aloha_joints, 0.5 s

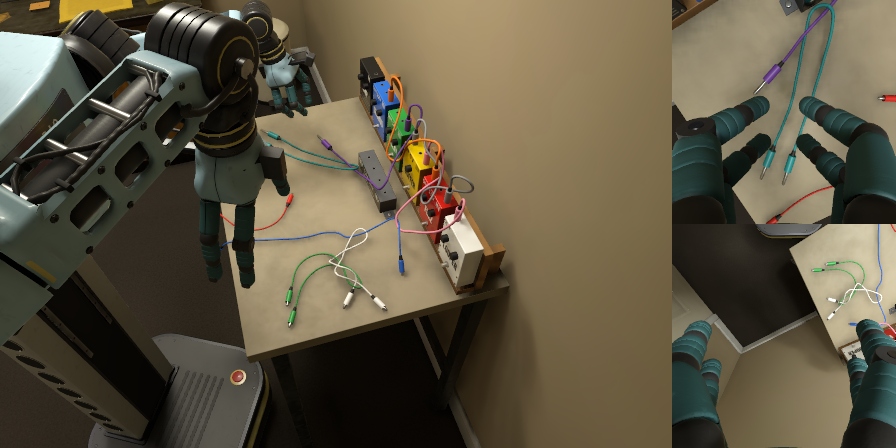R joints 123 21 -92 92 121 -98 -18, 411 -31 445, 0 0 -100, 0 100 0, 112, tips 19 -66 131, 19 66 131, -19 66 131, -19 -66 131. L joints -49 37 57 114 65 -81 67, 269 559 138, 32 0 -95, -1 -100 -1, 23, tips 19 20 131, 19 -19 131, -19 -19 131, -19 19 131. Torso joints 757. Base. Camera 604 -349 888, -17 60 -78, 97 23 -4
[-0.847, 0.642, 0.999, 1.986, 1.141, -1.418, 1.167, 0.20, 0.019, 0.020, 0.131, 0.019, -0.019, 0.131, -0.019, -0.019, 0.131, -0.019, 0.019, 0.131, 2.142, 0.371, -1.614, 1.602, 2.111, -1.715, -0.312, 1.00, 0.019, -0.066, 0.131, 0.019, 0.066, 0.131, -0.019, 0.066, 0.131, -0.019, -0.066, 0.131, 0.757, 0.000, 0.000, 0.000]

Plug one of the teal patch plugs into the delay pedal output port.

[-0.866, 0.543, 0.879, 1.943, 0.964, -1.510, 0.861, 0.20, 0.019, 0.019, 0.131, 0.019, -0.019, 0.131, -0.019, -0.019, 0.131, -0.019, 0.019, 0.131, 2.142, 0.370, -1.615, 1.599, 2.111, -1.716, -0.313, 1.00, 0.019, -0.066, 0.131, 0.019, 0.066, 0.131, -0.019, 0.066, 0.131, -0.019, -0.066, 0.131, 0.757, 0.000, 0.000, 0.000]
